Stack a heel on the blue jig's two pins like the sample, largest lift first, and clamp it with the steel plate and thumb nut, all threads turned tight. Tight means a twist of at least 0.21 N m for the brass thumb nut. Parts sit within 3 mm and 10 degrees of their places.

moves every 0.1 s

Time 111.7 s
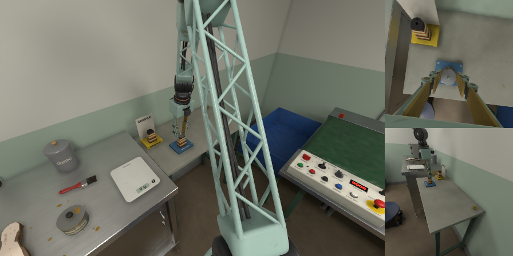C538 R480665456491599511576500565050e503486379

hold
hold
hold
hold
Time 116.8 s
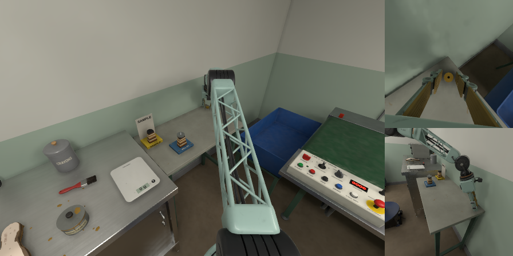C538 R536688581504588547600500493046e531575430

hold
R500500500
hold
hold
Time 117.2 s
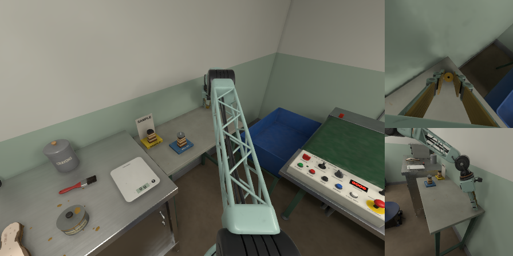C538 R536688581504588547600500493030e531575430

hold
hold
R500501500500500500491
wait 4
R500494500
R500486499
R499471497500496500500
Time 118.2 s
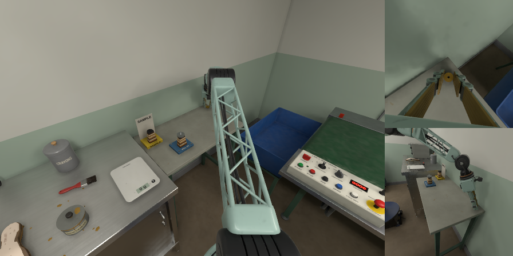C538 R536686581504588547600500493030e531572430

R497459493499491500500
R493451484499486500500
R489450474499483501500
R485454464499480501500
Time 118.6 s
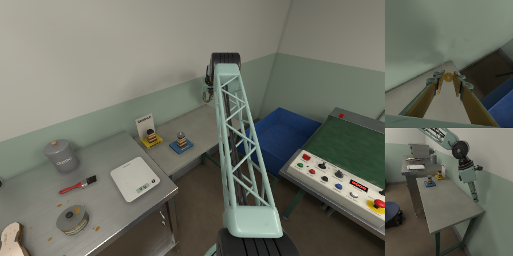C538 R534668575496587548600499510030e533552424

R483458458498478501500
R479463451497476501500
R477468448496474501500
R475473444496472501500
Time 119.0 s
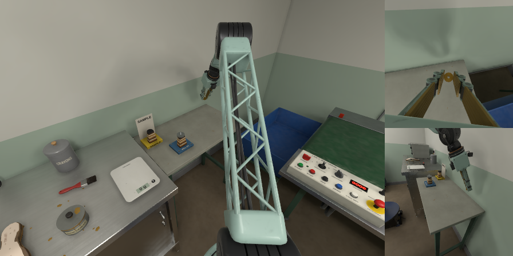C538 R526653557482587545592498540030e535527413

R475477443497471501500
R475481441497471501500
R475483441497470501500
R474486441496469501500
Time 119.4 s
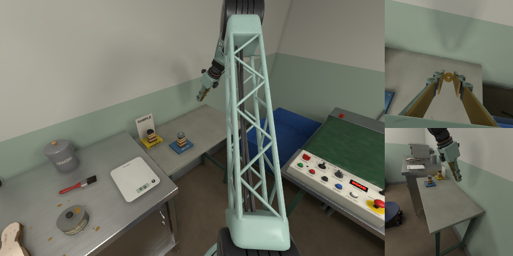C538 R516644533467588535569497572030e537510402

R473489440496469501500
R473491439496470501500
R473493439497470501500
R473496439497470501500
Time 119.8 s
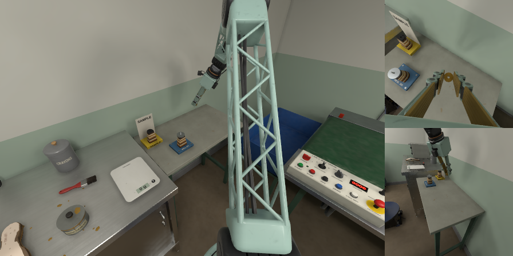C538 R506641512458588521540497592030e535500395

R474498438497470501500
R474500438497472500500
R474502438497473500500
R473506439497475500500
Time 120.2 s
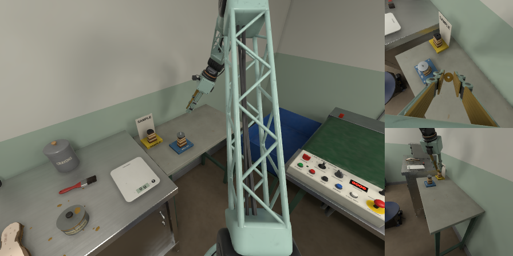C538 R494640484453589501498497600030e531494389

R474510440497476500500
R477515445497479500500
R480519452497482500500
R485523465497486500500
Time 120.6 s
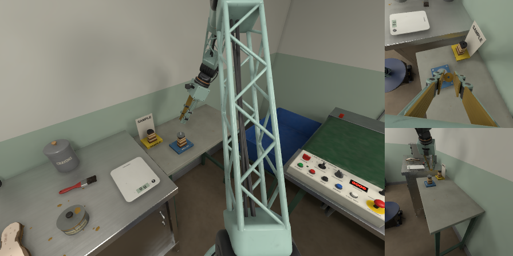C538 R485646462456589487470498595030e525491386

R490525479498490500500
R496523491499494500500
R499516497
R500508499
